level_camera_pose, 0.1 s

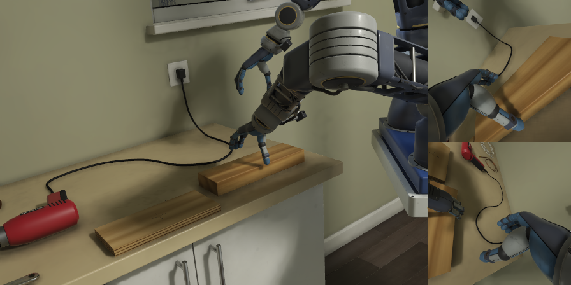R 90 253 1171, 0 100 0, -99 0 17, 65, tips 13 0 105, 18 78 106, 3 78 105, -10 79 102. L 60 400 1049, -9 99 13, 59 16 -79, 81, tips 13 15 100, 18 -94 100, 3 -96 101, -10 -97 99. Camera 461, -3 32 95, 99 10 0
R522563543500600500401500517065t500500500i500500500m500500500r500500500 L515600512491599513559516421081t500500500i500500500m500500500r500500500

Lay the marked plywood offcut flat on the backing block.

R522563543500600500401500517055t500506500i500496500m500497500r500498500 L510593508492599512570514430081t500499500i500501500m500499500r499499499
